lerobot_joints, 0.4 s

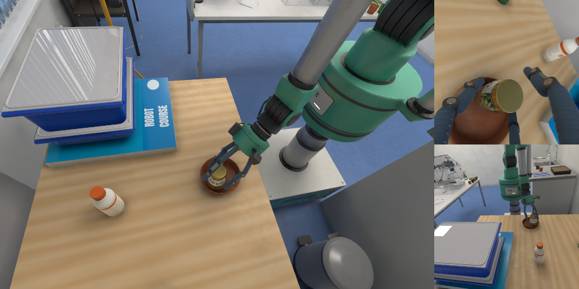R joints -22 14 53 105 0 -38 90, 640 247 84, 66 27 -70, 65 27 71, 89. Torso joints 163. Camera 746 496 690, -19 -51 -84, -97 21 10
{"j1.pos": -22.0, "j2.pos": 14.3, "j3.pos": 53.3, "j4.pos": 105.3, "j5.pos": -0.2, "j6.pos": -38.1, "j7.pos": 90.0, "grip.pos": 69, "t1.pos": 163.5}

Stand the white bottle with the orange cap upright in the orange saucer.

{"j1.pos": -21.9, "j2.pos": 7.1, "j3.pos": 50.4, "j4.pos": 110.8, "j5.pos": 0.3, "j6.pos": -33.6, "j7.pos": 89.8, "grip.pos": 81, "t1.pos": 163.5}
